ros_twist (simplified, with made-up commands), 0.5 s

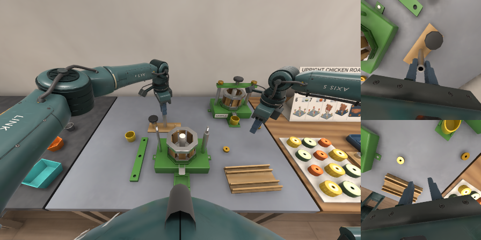R 476 -306 149, 0 0 -100, 70 -72 0, 36. L 612 83 125, 0 0 -100, 91 41 0, 18. Base. Head 0 43. Camera 113 0 528, 73 0 -68, 0 -100 0

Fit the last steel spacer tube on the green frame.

right_twist: {linear: {x: 0.000, y: 0.000, z: 0.000}, angular: {x: 0.00, y: 0.00, z: 0.00}}
right_gripper: {position: 0.036}
left_twist: {linear: {x: -0.058, y: 0.000, z: 0.163}, angular: {x: 0.00, y: 0.00, z: -0.05}}
left_gripper: {position: 0.000}
cmd_vel: {linear: {x: 0.000, y: 0.000}, angular: {z: 0.000}}
head: {pan: 0.00, tilt: 0.00}
